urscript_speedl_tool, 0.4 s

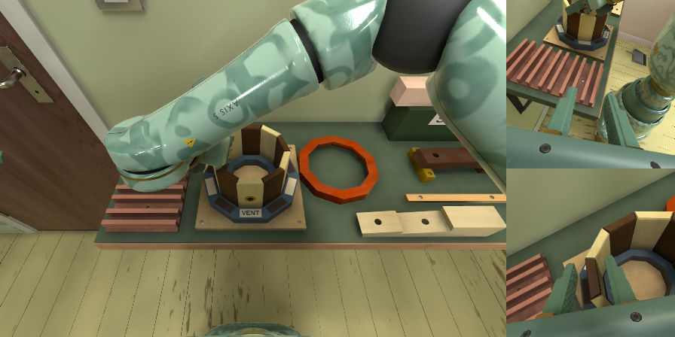R -71 344 322, 23 66 71, 95 0 -30, 34. L -391 275 201, 83 54 11, 13 0 -99, 34. Base. Head 0 54. Camera 473, 0 81 59, 100 0 0

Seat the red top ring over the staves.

speedl(in_tool([0.092, 0.042, -0.010, 0.50, 0.01, -0.43]), a=5) # right
rq_move(176) # right
speedl(in_tool([0.000, 0.000, 0.000, 0.00, 0.00, 0.00]), a=5) # left
rq_move(176) # left
set_base([0.000, 0.000, 0.000])
set_head([0.00, 0.00])
